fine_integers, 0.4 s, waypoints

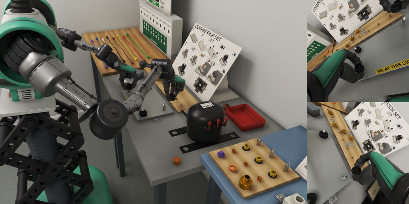R 546 -107 880, 1 0 -100, 82 57 1, 25, tips 15 26 124, 23 65 125, 6 67 125, -10 41 57, -22 41 51. L 408 97 851, 0 1 -100, -99 -16 0, 26, tips 15 -25 124, 24 -66 126, 6 -67 125, -10 -43 56, -22 -42 51. Base. Camera 127 -993 1485, 30 78 -55, 93 -36 -1
54592,-10678,87955,14489,27796,111,2518,1450,2609,12425,2346,6509,12492,614,6745,12458,-956,4087,5722,-2152,4079,5150,40841,9712,85094,-23938,20291,114,2607,1533,-2550,12412,2436,-6573,12576,590,-6740,12515,-1020,-4340,5560,-2199,-4176,5053,0,0,0

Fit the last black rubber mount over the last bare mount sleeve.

52989,-10775,87839,14509,27830,-28,1065,1508,3731,12145,2260,5937,12327,606,6260,12284,-1020,4345,5572,-2144,4156,5098,40864,9727,85074,-23938,20289,121,1062,1691,-3868,12099,2307,-5841,12385,591,-6138,12328,-1033,-4368,5545,-2157,-4176,5048,11,20,1
